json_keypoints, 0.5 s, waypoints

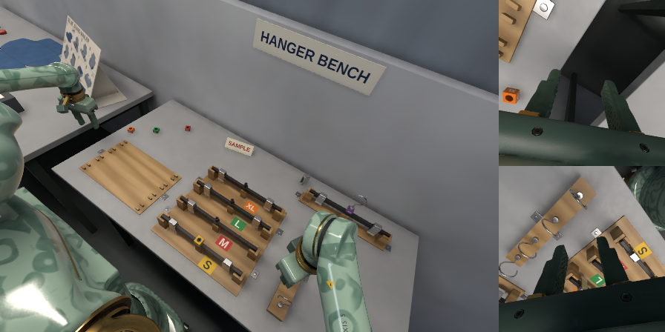R 374 -399 212, 0 0 -100, -87 50 0, 36. L 460 533 76, -1 0 -100, -36 93 0, 50. Base. Camera 161 -327 751, 60 26 -76, 53 -83 14
{"right": {"points": [374.5, -398.8, 332.2, 398.7, -412.6, 212.2, 350.1, -384.6, 212.3]}, "left": {"points": [460.3, 532.5, 196.5, 447.2, 565.7, 76.6, 472.2, 500.0, 76.3]}, "base": [0.0, 0.0, 0.000]}

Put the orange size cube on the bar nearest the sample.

{"right": {"points": [375.6, -399.2, 331.7, 399.7, -412.9, 211.6, 351.0, -384.9, 211.7]}, "left": {"points": [461.4, 532.1, 196.1, 448.1, 565.4, 76.3, 473.1, 499.8, 75.9]}, "base": [50.0, -28.3, -0.004]}
